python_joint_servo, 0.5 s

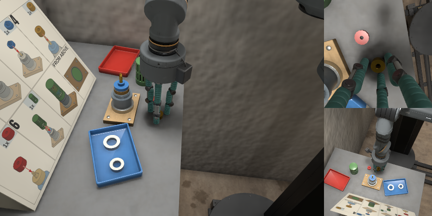R joints 37 -35 54 129 3 -4 -120, 459 -107 17, 0 0 -100, -89 -45 0, 38. Torso joints 851. Base. Camera 438 352 485, 2 -71 -70, -99 -9 7
arm.servo_j([0.649, -0.608, 0.947, 2.258, 0.053, -0.075, -2.091])
arm.gripper.move(0.038)
torso.move(0.851)
base.move(0.000, 0.000, 0.000)

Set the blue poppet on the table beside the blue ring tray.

arm.servo_j([0.622, -0.566, 0.596, 2.338, -0.067, 0.238, -2.143])
arm.gripper.move(0.052)
